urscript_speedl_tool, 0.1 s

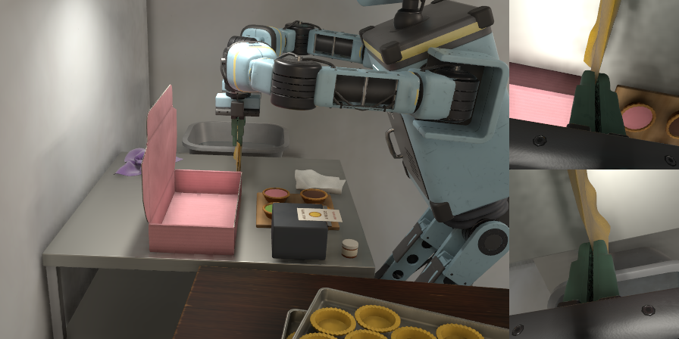R -26 454 1626, -1 100 0, -100 -1 3, 2. L -31 453 1431, 0 100 0, 100 0 -3, 2. Base. Camera 580, 1 35 94, 100 -3 0

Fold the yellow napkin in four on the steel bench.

speedl(in_tool([0.010, -0.038, 0.045, 0.00, 0.00, 0.00]), a=5) # right
rq_move(255) # right
speedl(in_tool([0.003, 0.044, 0.052, 0.00, 0.00, 0.00]), a=5) # left
rq_move(255) # left
set_base([0.000, 0.000, 0.00])
